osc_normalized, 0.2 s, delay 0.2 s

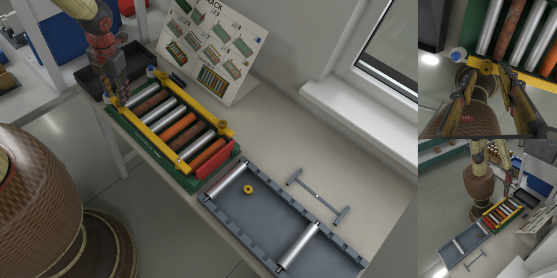R 446 -46 946, -1 0 -100, 20 -98 0, 42. Camera 58 -618 1694, 48 27 -84, 57 -82 6

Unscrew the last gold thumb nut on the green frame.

[0.006, 0.011, -0.102, 0.000, 0.000, 0.000, 0.36]
